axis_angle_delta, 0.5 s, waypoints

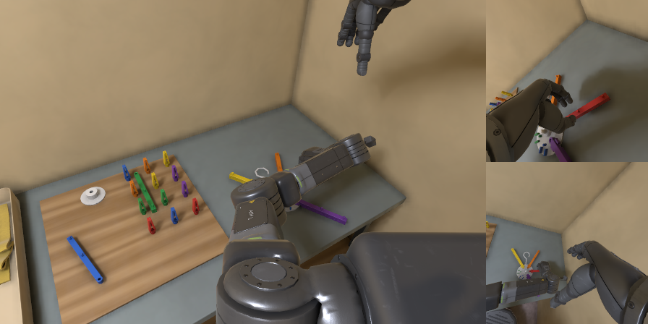R 435 43 505, -1 0 -100, 100 0 -1, 96, tips 15 -12 123, 21 106 124, 4 106 125, -13 107 122, -28 104 102. L 571 3 48, 2 2 -100, -86 -52 -3, 25, tips 15 -27 124, 24 -66 126, 6 -67 125, -10 -41 65, -22 -40 58. Base. Camera -97 260 741, 72 -4 -69, -2 -100 4

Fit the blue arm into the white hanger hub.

right position: 0.0 0.1 0.0; rotation: -0.94 -0.34 -0.04 0.1
left position: -2.2 13.3 5.8; rotation: -0.55 -0.15 0.82 3.8; gripper: 2.5; thumb: 0.0 0.0 0.0; index: 0.0 0.0 0.0; middle: 0.0 0.0 0.0; ring: 0.0 0.1 0.1; little: 0.0 0.1 0.2
base: 0.0 0.0 0.0
